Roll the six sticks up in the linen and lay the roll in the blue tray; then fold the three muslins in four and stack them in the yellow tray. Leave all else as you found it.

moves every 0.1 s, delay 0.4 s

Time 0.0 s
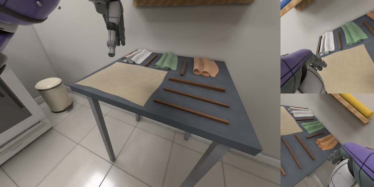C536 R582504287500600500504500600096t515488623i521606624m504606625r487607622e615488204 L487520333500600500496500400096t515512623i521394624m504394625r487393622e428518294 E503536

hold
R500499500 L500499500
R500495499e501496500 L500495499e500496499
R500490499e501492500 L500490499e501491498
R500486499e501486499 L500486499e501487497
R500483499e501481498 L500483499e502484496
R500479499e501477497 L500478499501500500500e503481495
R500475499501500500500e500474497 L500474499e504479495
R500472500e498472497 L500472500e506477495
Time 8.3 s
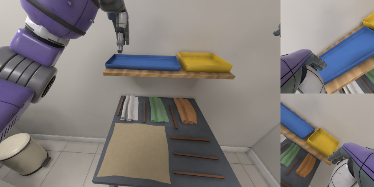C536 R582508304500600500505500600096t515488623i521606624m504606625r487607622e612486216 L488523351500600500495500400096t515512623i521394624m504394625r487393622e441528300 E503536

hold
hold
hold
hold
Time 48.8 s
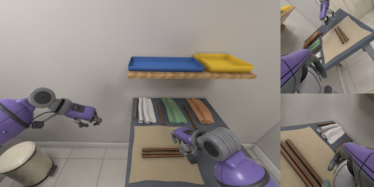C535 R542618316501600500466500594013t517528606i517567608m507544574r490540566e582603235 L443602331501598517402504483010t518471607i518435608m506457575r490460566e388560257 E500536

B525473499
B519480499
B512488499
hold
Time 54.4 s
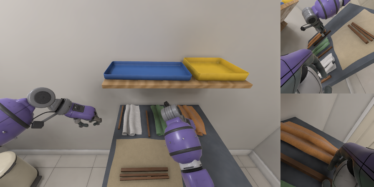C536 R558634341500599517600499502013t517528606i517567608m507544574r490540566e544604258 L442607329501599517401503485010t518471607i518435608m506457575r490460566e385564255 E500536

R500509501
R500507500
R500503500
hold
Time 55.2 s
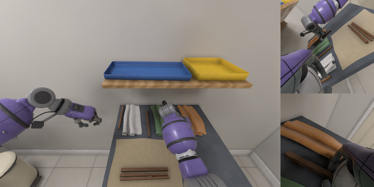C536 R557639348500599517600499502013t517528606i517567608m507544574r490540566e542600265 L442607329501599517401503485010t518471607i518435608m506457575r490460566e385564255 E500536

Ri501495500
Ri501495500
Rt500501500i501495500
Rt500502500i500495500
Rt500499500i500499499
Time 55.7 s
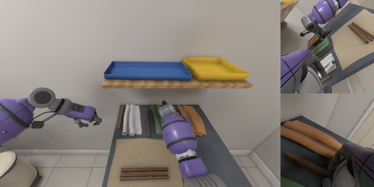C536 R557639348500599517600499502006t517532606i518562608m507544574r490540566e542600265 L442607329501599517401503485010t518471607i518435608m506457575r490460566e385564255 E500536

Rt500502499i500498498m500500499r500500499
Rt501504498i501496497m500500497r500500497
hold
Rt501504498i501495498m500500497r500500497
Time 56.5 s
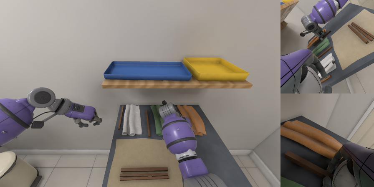C536 R557639348500599517600499502002t518534606i519557608m507544571r490540563e542600265 L442607329501599517401503485010t518471607i518435608m506457575r490460566e385564255 E500536

Rm500500497r500501497
hold
Rm500500497r500501498
hold
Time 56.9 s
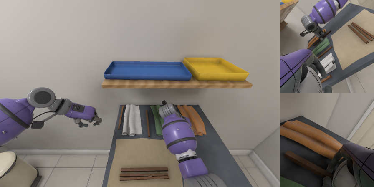C536 R557639348500599517600499502002t518534606i519557608m507544567r490540559e542600265 L442607329501599517401503485010t518471607i518435608m506457575r490460566e385564255 E500536

hold
R500498500m500501499r500501499
R500496500
R500493500
R500492499
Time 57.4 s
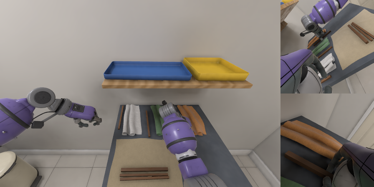C536 R557639348500599517600499502002t518534606i519557608m507544564r490542557e542600265 L442607329501599517401503485010t518471607i518435608m506457575r490460566e385564255 E500536

R500491493
R500492485
R500493477
R499495469e506515475
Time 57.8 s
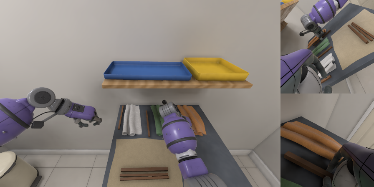C536 R557638348500599517600499501002t518534606i519557608m507545563r490543556e542600265 L442607329501599517401503485010t518471607i518435608m506457575r490460566e385564255 E500536

R499495465
R499495465
R498495467500498500500
R495494470500496500500
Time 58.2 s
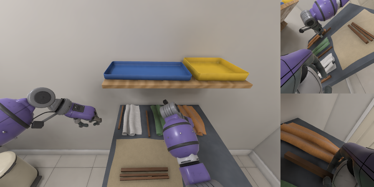C536 R557634344500598517600499502002t518534606i519557608m507545563r490543556e542603260 L442607329501599517401503485010t518471607i518435608m506457575r490460566e385564255 E500536

R491494474499491500500
R487494480499486500500
R485495483499483500500
R484494483500482500500e512505480
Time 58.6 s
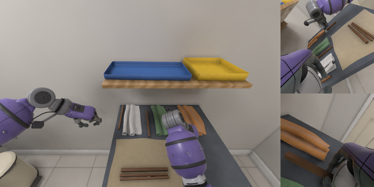C536 R556632329500598518600499503002t518534606i519557608m507545563r490543556e544609249 L442607329501599517401503485010t518471607i518435608m506457575r490460566e385564255 E500536

R483494483500481500500
R483494484500482500500
R483494485499482500500
R483494485499482500500
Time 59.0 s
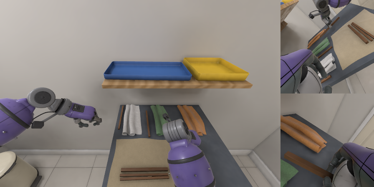C536 R551629319497598517598499520002t518534606i519557608m507545563r490543556e546612239 L442607329501599517401503485010t518471607i518435608m506457575r490460566e385564255 E500536

R483495484500482500500
R483495484500481501500
R483495484500481501500e515499487
R482496485500482500500
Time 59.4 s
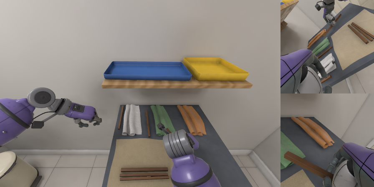C536 R545627313493598516590499543002t518534606i519557608m507545563r490543556e551614231 L442607329501599517401503485010t518471607i518435608m506457575r490460566e385564255 E500536

R481499486500482500500
R479501487499481500500
R480501487500482500500
R479502487500482501500
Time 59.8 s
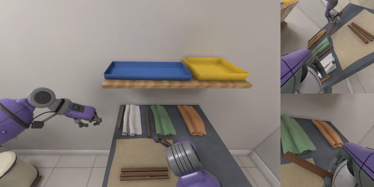C536 R537624306489598513573499568002t518534606i519557608m507545563r490543556e556614224 L442607329501599517401503485010t518471607i518435608m506457575r490460566e385564255 E500536

R479502487500482501500
R479502487500481501500
R479502487500482500500e513497498
R480502488500482500500
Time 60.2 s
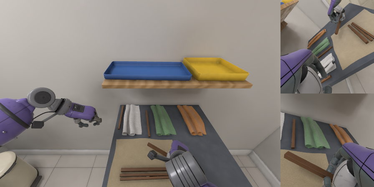C536 R529624301487599510555499583002t518534606i519557608m507545563r490543556e560613220 L442607329501599517401503485010t518471607i518435608m506457575r490460566e385564255 E500536

R480501488500482500500
R479502488499482501500
R480504490499485501500
R482506492500490500500
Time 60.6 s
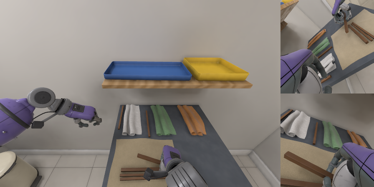C536 R519625294484599506528499596002t518534606i519557608m507545563r490543556e565612217 L442607329501599517401503485010t518471607i518435608m506457575r490460566e385564255 E500536

R484509494500495500500
R485510496
R488509498
R492507498
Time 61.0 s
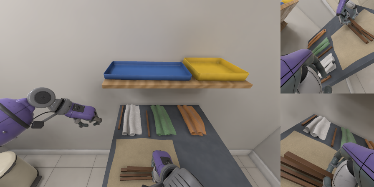C536 R510626289483599501504500600002t518534606i519557608m507545563r490543556e568612218 L442607329501599517401503485010t518471607i518435608m506457575r490460566e385564255 E500536

R496504499
hold
hold
R500499500
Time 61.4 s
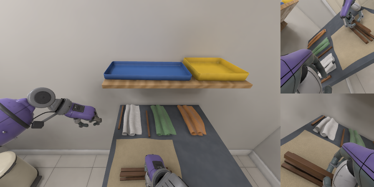C536 R505630288483599500499500600002t518534606i519557608m507545563r490543556e565612217 L442607329501599517401503485010t518471607i518435608m506457575r490460566e385564255 E500536

R500500500
R500502500
R500504500
R500505501
R501507501t499503499i501494497
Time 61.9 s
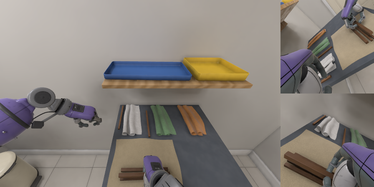C536 R503631287483599500499500600002t518534606i519557608m507545563r490543556e564613216 L442607329501599517401503485010t518471607i518435608m506457575r490460566e385564255 E500536

R501508501
R500509501
R500507501
R500505500
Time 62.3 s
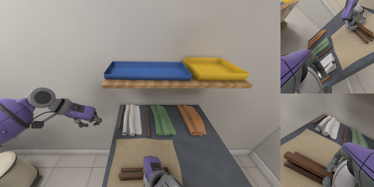C536 R503633287483599500499500600002t518534606i519557608m507545563r490543556e565612216 L442607329501599517401503485010t518471607i518435608m506457575r490460566e385564255 E500536

hold
hold
hold
Rt500502499i500497498
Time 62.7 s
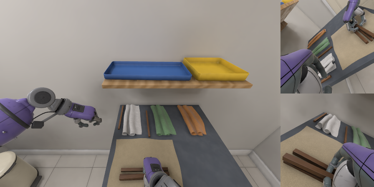C536 R503636288483599500499500600002t517534606i518557608m507545563r490543556e565612215 L442607329501599517401503485010t518471607i518435608m506457575r490460566e385564255 E500536

Rt501500500i500499500
Rt500499500i500501500
Rt500498500i500502500
Rt500497500i500502500
Rt500497500i500503499
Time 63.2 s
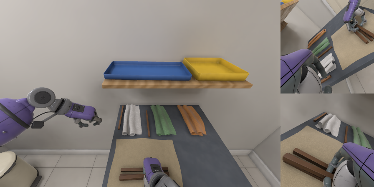C536 R503636288483599500499500600002t517534606i518557608m507545563r490543556e565612215 L442607329501599517401503485010t518471607i518435608m506457575r490460566e385564255 E500536

Rt500497500i500504500m500500501r500500501
Rt500499500i499504500m500499505r500499505
Rt500501500m500498507
Rm500499507r500499505
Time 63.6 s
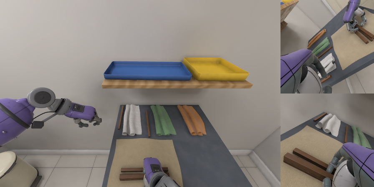C536 R503636288483599500499500600005t517532606i518559609m507545563r490543556e565612215 L442607329501599517401503485010t518471607i518435608m506457575r490460566e385564255 E500536

Ri500500499m500500506r500499505
Rr500499504
hold
Rr500500501
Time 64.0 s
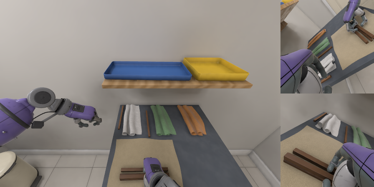C536 R503636288483599500499500600009t517530606i518564608m507543568r490542560e565612215 L442607329501599517401503485010t518471607i518435608m506457575r490460566e385564255 E500536

Rr500500501
R500498500m499500501 L504503498500501500500
R500495500 L512509494500502500500
R500490501 L522516490500504501500
R501486501 L532523486500506502500
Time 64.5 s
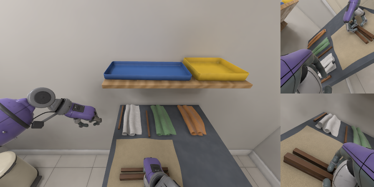C536 R503636288483599500499500600008t517531606i518564608m507543573r490541565e565612215 L442607329501599517401503485010t518471607i518435608m506457575r490460566e385564255 E500536

R506484502t500499500e503499508 L539526484500507502500
R514486504e511497508 L542526484500506501500
R524488508t500498500i500502500 L543520489501504500500
R532490512 L546515493500503500500
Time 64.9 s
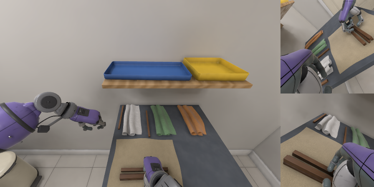C536 R503634288483599500500500600008t517531606i518564608m506543574r490540566e565612215 L447610326501599517401503488010t518471607i518435608m506457575r490460566e386566255 E500536

R538491513t500497500i500503500 L549511497
R542493512501500499500 L551509498
R543495508502500498500t500497500i499503500 L550509499
R545496505504501496500 L551509498
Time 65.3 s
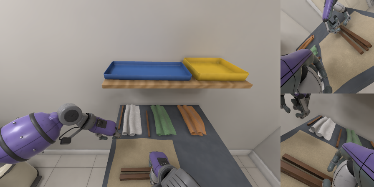C536 R510628290483599500500500600010t517529606i518565608m506543574r490540566e569611218 L466621320500598517400501497010t518471607i518435608m506457575r490460566e392574258 E500536

R546497503505501495500t499497500i499503500e538476483 L548509501
R547499502505501495500t500498500e538472481 L543510505
R547499502505501495500t500497500i500503500 L535510512
R546499502505501495500 L529511518
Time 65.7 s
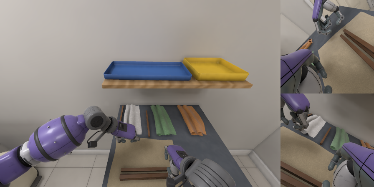C536 R528625294485599502500498600015t517526606i517568608m506543574r490540566e582606217 L487625319500599517400501497010t518471607i518435608m506457575r490460566e404581266 E500536

R547499502505501495500t500496500i500503500 L524510523
R546500501505501495500 L519510524
R541499501504501495500t499497500 L513507525
R533499501503501496500 L507505526
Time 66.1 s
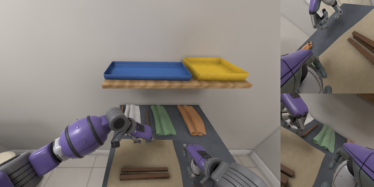C536 R548624295492599510501490600019t517523606i517572608m506543574r490540566e597595210 L504629322500599517400501497010t518471607i518435608m506457575r490460566e418586272 E500536

R521500501502501498500 L502503524
R509500500 L500501520
R502500500501500499500 L499500513
hold
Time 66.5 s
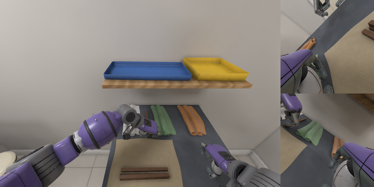C536 R566624296499599516501484599024t516520606i517574608m506543574r490540566e606582201 L511633332500599517400501498010t518471607i518435608m506457575r490460566e430586278 E500536

hold
R500500500
hold
L500501503
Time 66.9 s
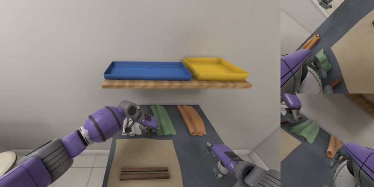C536 R570624296500598518501482598025t516519606i517574608m506543574r490540566e608579198 L511634339500599517400501498010t518471607i518435608m506457575r490460566e435584281 E500536

L500501507
L500501513
L499502519
L499502523
L499502525
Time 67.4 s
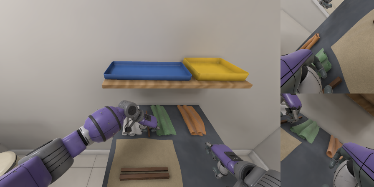C536 R570624296500598518501482598025t516519606i517574608m506543574r490540566e608579198 L511634340500599517400501497010t518471607i518435608m506457575r490460566e436584281 E500536

L499502522
L499504518
L499506511
L500508505
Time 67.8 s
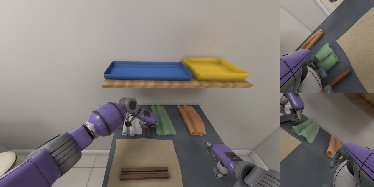C536 R570624296501598517501483598025t516519606i517574608m506543574r490540566e608579198 L511635347501599517400501498010t518471607i518435608m506457575r490460566e441581284 E500536

L500508502
L500507500
L500505500
hold
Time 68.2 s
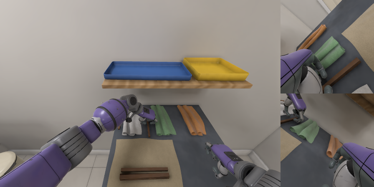C536 R570624296501598517501483598025t516519606i517574608m506543574r490540566e608579198 L511636354501599517400501498010t518471607i518435608m506457575r490460566e449577287 E500536

hold
Lt500497500i500503500
Lt500495500i500505500
L500501500
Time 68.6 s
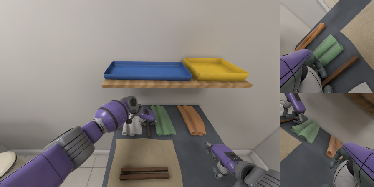C536 R570624296500598517501482598025t516519606i517574608m506543574r490540566e608579198 L511639355501599517400501497010t518471607i518435608m506457575r490460566e451578287 E500536

Lt500497500i501505500
Li501504501
Lt500499500i501504501
Lt500502499i499500500
Lt500499498i500502498m500500498r500500499
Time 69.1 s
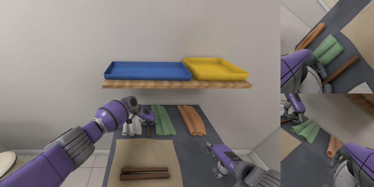C536 R570624296500598517501483598025t516519606i517574608m506543574r490540566e608579198 L511639355500599517400501497004t518467607i518439607m506457575r490460566e451578287 E500536

Lt500497498i500503498m500500497r500500497
Lm500500497
Lt501496499i501504499m500500497r500500497
Lm500500497r500500497
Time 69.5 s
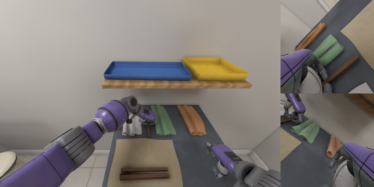C536 R570624296500598517501482598025t516519606i517574608m506543574r490540566e608579199 L511639355501599517400501497002t518466607i519443608m506457575r490460566e451578287 E500536

Lm500500497
Lt500496498i500504498m500500497r500500497
Lm500500497
Lm500500497r500499497
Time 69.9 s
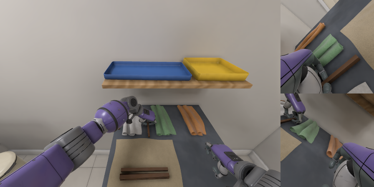C536 R570624296500598517501483598025t516519606i517574608m506543574r490540566e608579198 L511639355500599517400501497000t517466606i519443607m506457572r490460563e451578287 E500536

hold
Lm500499497r500499498
hold
hold
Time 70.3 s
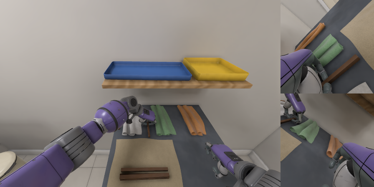C536 R570624296500598518501482598025t516519606i517574608m506543574r490540566e608579198 L511639355500599517400501497000t518465606i519444607m506457567r490460559e451578287 E500536

L500499500m500499499r500498499
L500497500
L500494500t500496499
L500491499t500498499i500502499m500500501r500501501
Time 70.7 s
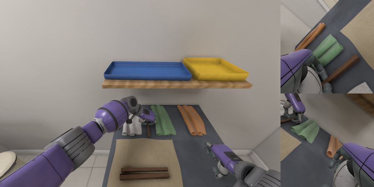C536 R570624296500598518501482598025t516519606i517574608m506543574r490540566e608580198 L511639355501599517400501497001t518465606i519444607m506456564r490459557e451578287 E500536

L500491494m500501503r500501503
L500492488m500501504r500501503e481504497
L500494478r500501503e474508493
L500495470
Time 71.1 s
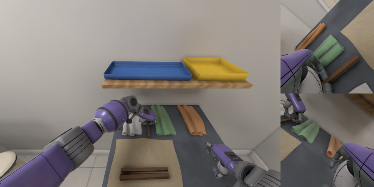C536 R570624296500598517501483598025t516519606i517574608m506543574r490540566e608579198 L511638355500599517400501498001t518465606i519444607m506455563r490457556e450577287 E500536

L501495466
L501495466i500503499m500500501
L500495466t501497499i501504499r500500499
L500496467m500500499
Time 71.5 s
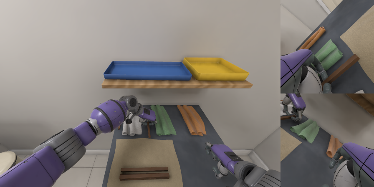C536 R570624296500598517501483598025t516519606i517574608m506543574r490540566e608579198 L511635351500598517400501497001t517465606i519443607m506456566r490458558e443579285 E500536

L500494467500497500500t501496499i501504498m500499498r500499498
L500492469500492500500m500500497r500499498
L500491470499488500500t500495498i500505497m500499497r500499498
L500490470499484500500
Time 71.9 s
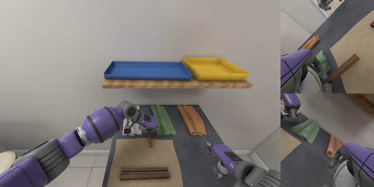C536 R570624296500598517501482598025t516519606i517574608m506543574r490540566e608579198 L511632336500598518400501497001t518465606i519444608m506456567r490459560e432584280 E500536

L500490472500482500500
L500490472500482500500
L499491474499482500500
L499492477499482500500
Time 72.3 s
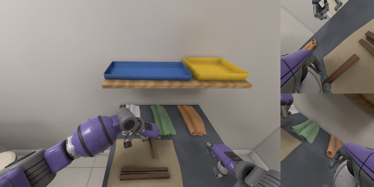C536 R570624296500598517501483598025t516519606i517574608m506543574r490540566e608579198 L511629322499598518401501487001t518465606i519444608m506455564r490458557e425588274 E500536

L499496484500482500500
L499499490500483500500
L498501493500482501500
L498501494500482501500
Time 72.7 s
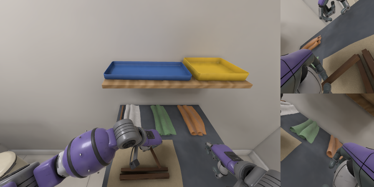C536 R570624296500598517501483598025t516519606i517574608m506543574r490540566e608579198 L510625310494598516408501462001t518465606i519444608m506455563r490457557e423593268 E500536

L499502493500482500500
L499502494500483500500t501496499i501504498e511508493
L498502494500483501500t500498499i500503499m500501502r500500501
L498501494500482501500m500501503r500501502
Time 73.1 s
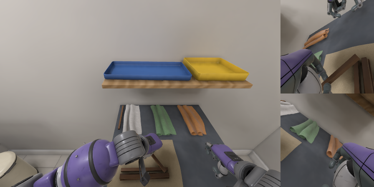C536 R570624296500598517501483598025t516519606i517574608m506543574r490540566e608579198 L509624305490599514420501439001t518465606i519444608m506455563r490457557e426598263 E500536

L498501494500482500500m500501503r500501503
L498501494500482500500m500500503
L498502494500482501500m500500502
L498502494500483501500
